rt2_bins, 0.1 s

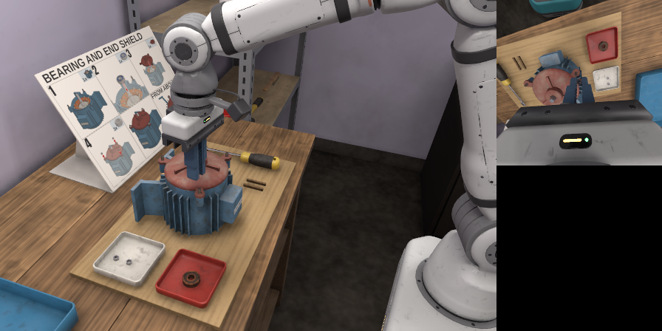R 548 158 196, -1 0 -100, 1 100 0, 9. Camera 227 622 602, 35 -74 -57, -89 -46 5

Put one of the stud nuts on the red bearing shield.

0 127 127 123 128 128 133 255
